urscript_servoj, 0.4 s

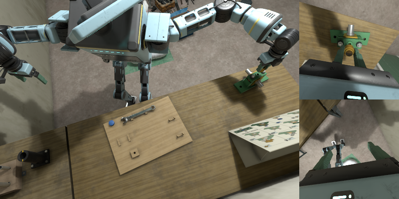R joints 139 77 -80 127 112 -110 54, 353 -355 247, 0 0 -100, 0 -100 0, 110. L joints 98 124 -78 73 102 -89 156, 89 799 151, 1 0 -100, -45 89 0, 29. Torso joints 386. Base. Camera 705 358 973, -40 -14 -91, -16 98 -8
servoj([2.4190, 1.3449, -1.3982, 2.2115, 1.9569, -1.9225, 0.9450]) # right
rq_move(0) # right
servoj([1.7166, 2.1716, -1.3621, 1.2677, 1.7882, -1.5471, 2.7227]) # left
rq_move(189) # left
set_torso([0.386])
set_base([0.000, 0.000, 0.0000])

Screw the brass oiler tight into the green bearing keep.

servoj([1.7263, 2.1634, -1.4003, 1.2646, 1.7835, -1.5162, 2.7330]) # left
rq_move(207) # left
set_base([0.000, 0.000, 0.0003])
